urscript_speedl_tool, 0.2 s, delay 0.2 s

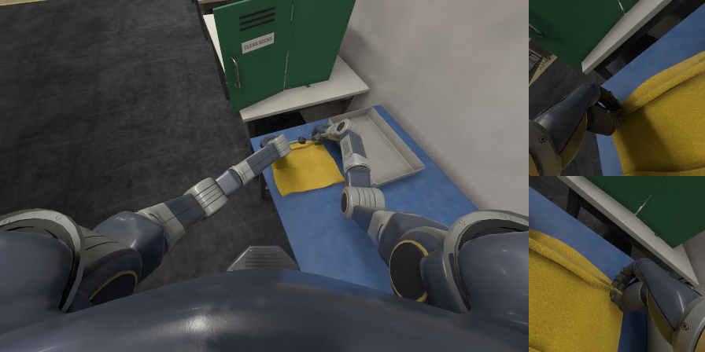R 257 700 562, -4 100 2, -27 -3 96, 4, tips 17 41 121, 21 60 125, 4 61 124, -13 58 121, -27 60 109. L 43 700 499, 3 100 3, 27 2 -96, 2, tips 17 -44 121, 21 -61 125, 4 -61 124, -13 -58 121, -27 -60 109. Base. Head 0 62. Camera 716, 0 88 47, 100 0 0

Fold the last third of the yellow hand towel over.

speedl(in_tool([0.000, -0.002, -0.006, 0.00, 0.00, 0.00]), a=5) # right
rq_move(255) # right
set_thumb([0.000, 0.008, -0.003]) # right
set_index([0.000, 0.000, 0.000]) # right
set_middle([0.000, 0.000, 0.000]) # right
set_ring([0.000, 0.000, 0.000]) # right
set_little([0.000, 0.000, 0.000]) # right
speedl(in_tool([0.000, 0.000, -0.003, 0.00, 0.00, 0.00]), a=5) # left
rq_move(255) # left
set_thumb([-0.003, -0.006, -0.003]) # left
set_index([0.002, 0.005, 0.001]) # left
set_middle([-0.001, 0.008, 0.001]) # left
set_ring([0.000, 0.005, 0.000]) # left
set_little([-0.001, 0.005, 0.000]) # left
set_base([0.000, 0.000, 0.00])
set_head([0.00, 0.00])
